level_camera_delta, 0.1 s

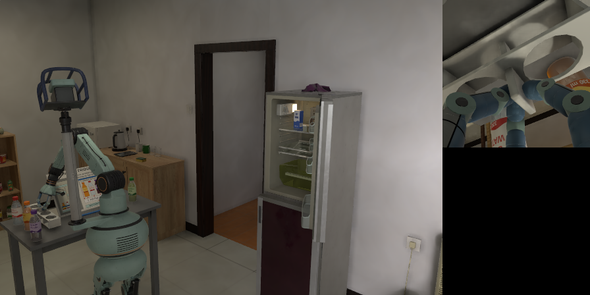R -1137 869 2214, -29 91 -31, -15 -36 -92, 3, tips 0 -7 145, 13 7 147, -6 3 146. Base. Camera 1761, 0 21 98, 100 0 0

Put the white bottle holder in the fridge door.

R500482500500500500502t500515491i477487485m520490485 B500500500
